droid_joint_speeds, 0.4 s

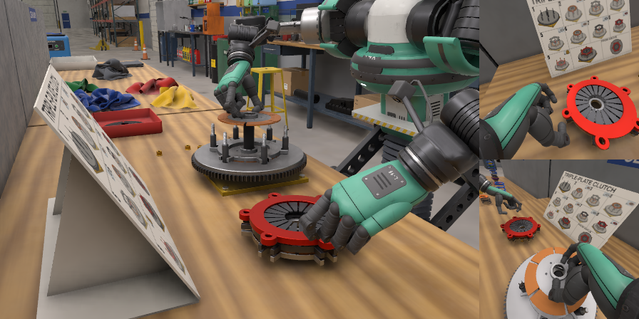R joints 91 51 -87 120 77 -47 51, 447 1 132, -22 38 -90, 87 49 0, 19, tips 18 24 107, 17 71 108, 6 45 63, -10 43 56, -22 41 51. L joints 116 92 -123 98 116 -37 -2, 494 408 62, 0 -45 -89, -100 0 0, 27, tips 16 -18 107, 16 -76 108, 6 -43 74, -10 -40 66, -21 -39 60. Torso joints 228. Base. Camera 796 820 342, -35 -88 -32, -93 37 -1

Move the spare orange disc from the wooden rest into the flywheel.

[-0.04, 0.02, -0.02, 0.00, -0.03, 0.03, -0.02, 0.96, 0.000, 0.000, 0.000, 0.000, 0.000, 0.000, 0.000, 0.000, 0.000, 0.000, 0.000, 0.000, 0.000, 0.000, 0.000, 0.00, 0.00, 0.00, 0.00, 0.00, 0.00, 0.00, 0.72, 0.000, 0.000, 0.000, 0.000, 0.000, 0.000, 0.000, 0.000, 0.000, 0.000, 0.000, 0.000, 0.000, 0.000, 0.000, 0.000, 0.000, 0.000, 0.000]
